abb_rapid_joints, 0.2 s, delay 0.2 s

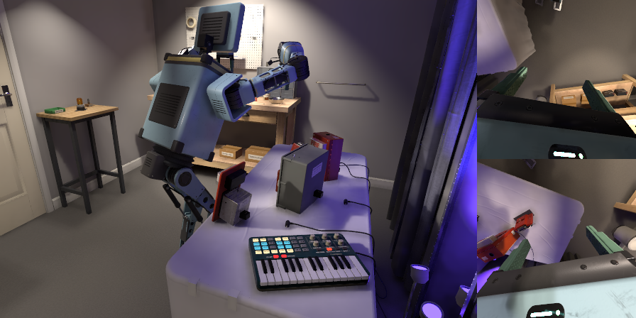R joints 141 35 -90 86 -71 105 -91, 525 -200 402, 0 0 -100, 59 81 0, 110. L joints 145 38 -77 98 119 -115 69, 426 188 478, 0 0 -100, 0 100 0, 110. Torso joints 408. Base. Camera -883 -1192 597, 68 65 -36, 69 -72 1
T_ROB_R: MoveAbsJ [141.2,34.9,-90.4,85.5,-70.5,105.2,-90.8], vmax, fine, tool0;
T_ROB_R: g_MoveTo 110.0;
T_ROB_L: MoveAbsJ [145.2,37.8,-76.9,97.7,119.4,-115.3,69.3], vmax, fine, tool0;
T_ROB_L: g_MoveTo 110.0;
Set_torso [408.0];
Set_base [0.0,0.0,0.0];

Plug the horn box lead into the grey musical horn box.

T_ROB_R: MoveAbsJ [144.4,35.0,-95.6,85.9,-67.7,102.0,-41.0], vmax, fine, tool0;
T_ROB_L: MoveAbsJ [145.0,37.9,-77.0,97.8,119.3,-115.2,69.2], vmax, fine, tool0;
Set_torso [408.9];
Set_base [0.1,-0.1,0.0];
